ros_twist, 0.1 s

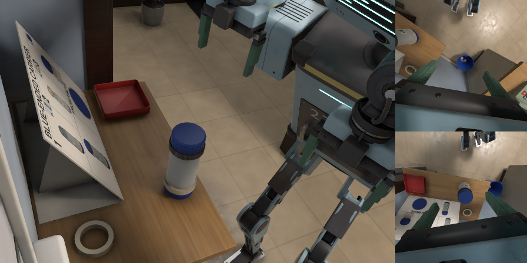R 362 -236 372, 0 0 -100, 0 100 0, 110. L 426 73 323, 0 0 -100, 0 100 0, 110. Camera 923 118 782, -60 -41 -69, -67 73 15

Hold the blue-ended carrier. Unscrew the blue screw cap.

right_twist: {linear: {x: -0.037, y: -0.067, z: 0.000}, angular: {x: 0.00, y: 0.00, z: -0.18}}
right_gripper: {position: 0.110}
left_twist: {linear: {x: 0.019, y: -0.074, z: 0.000}, angular: {x: 0.00, y: 0.00, z: -0.18}}
left_gripper: {position: 0.110}
